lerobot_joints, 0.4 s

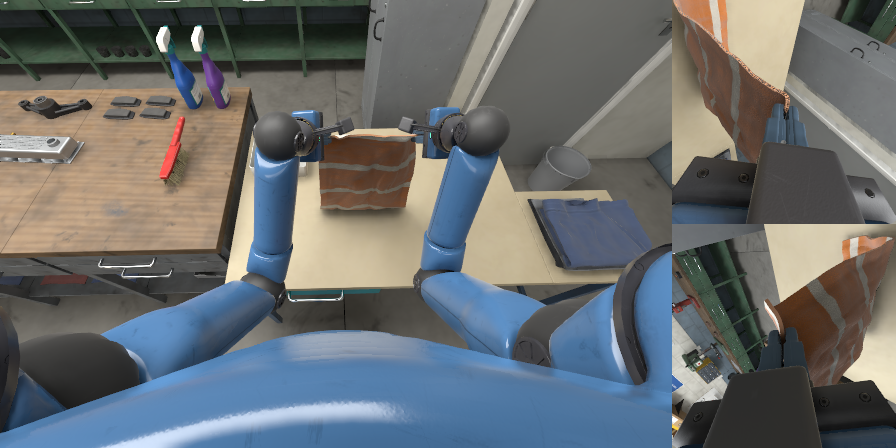R joints 7 21 134 11 -109 90, 569 -230 1167, 72 10 -69, -69 2 -72, 7. L joints -23 25 125 2 -101 105, 576 -6 1166, 68 -33 -66, 69 -2 72, 4. Torso joints 708. Base. Camera 95 -4 1616, 48 -3 -88, -6 -100 0
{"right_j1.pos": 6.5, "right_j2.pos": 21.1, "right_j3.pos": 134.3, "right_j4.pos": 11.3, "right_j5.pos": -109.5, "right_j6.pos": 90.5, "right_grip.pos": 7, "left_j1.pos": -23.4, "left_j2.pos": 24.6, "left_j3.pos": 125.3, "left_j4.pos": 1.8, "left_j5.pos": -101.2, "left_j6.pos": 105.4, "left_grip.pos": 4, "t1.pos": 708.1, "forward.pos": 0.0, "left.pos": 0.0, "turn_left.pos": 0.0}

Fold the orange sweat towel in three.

{"right_j1.pos": 6.7, "right_j2.pos": 18.3, "right_j3.pos": 135.7, "right_j4.pos": 11.4, "right_j5.pos": -110.4, "right_j6.pos": 90.5, "right_grip.pos": 5, "left_j1.pos": -24.0, "left_j2.pos": 21.8, "left_j3.pos": 126.9, "left_j4.pos": 1.9, "left_j5.pos": -101.7, "left_j6.pos": 106.2, "left_grip.pos": 3, "t1.pos": 708.1, "forward.pos": -0.2, "left.pos": -0.1, "turn_left.pos": 0.0}
